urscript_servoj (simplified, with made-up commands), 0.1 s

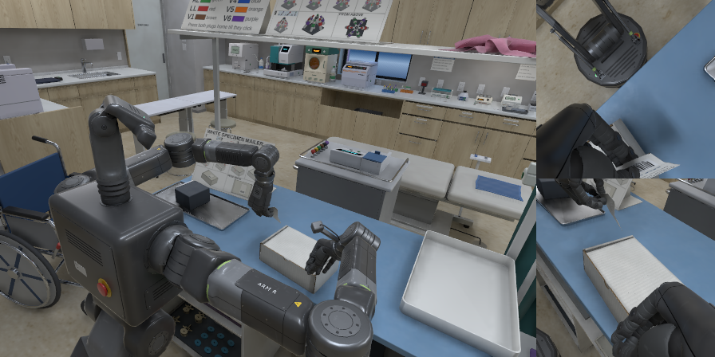R joints 57 97 -58 112 124 -61 -14, 329 -359 153, -28 32 -90, 86 49 -9, 0, tips 15 41 124, 22 51 126, 4 50 125, -13 51 122, -28 53 110. L joints 103 -8 -88 70 94 -98 -108, 465 -106 202, 67 -1 -74, 73 -14 66, 0, tips 15 -38 124, 21 -49 125, 4 -52 124, -13 -48 122, -28 -59 109. Torso joints 309. Base. Camera -326 -617 788, 75 48 -45, 56 -83 4
right: servoj([0.9941, 1.7004, -1.0135, 1.9556, 2.1700, -1.0616, -0.2449])
right: rq_move(255)
right: set_thumb([0.015, 0.041, 0.124])
right: set_index([0.022, 0.051, 0.126])
right: set_middle([0.004, 0.050, 0.125])
right: set_ring([-0.013, 0.051, 0.122])
right: set_little([-0.028, 0.053, 0.110])
left: servoj([1.7893, -0.1479, -1.5330, 1.2253, 1.6357, -1.7069, -1.8849])
left: rq_move(255)
left: set_thumb([0.015, -0.038, 0.124])
left: set_index([0.021, -0.049, 0.125])
left: set_middle([0.004, -0.052, 0.124])
left: set_ring([-0.013, -0.048, 0.122])
left: set_little([-0.028, -0.059, 0.109])
set_torso([0.309])
set_base([0.000, 0.000, 0.0000])

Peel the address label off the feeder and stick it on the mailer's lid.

right: servoj([0.9940, 1.7008, -1.0134, 1.9565, 2.1706, -1.0607, -0.2450])
right: set_thumb([0.015, 0.044, 0.123])
right: set_index([0.021, 0.048, 0.125])
right: set_middle([0.004, 0.049, 0.124])
right: set_little([-0.027, 0.054, 0.109])
left: set_thumb([0.015, -0.043, 0.123])
left: set_index([0.021, -0.050, 0.125])
left: set_middle([0.004, -0.050, 0.124])
left: set_ring([-0.013, -0.047, 0.122])
left: set_little([-0.027, -0.059, 0.109])
set_base([-0.001, -0.041, 0.0000])
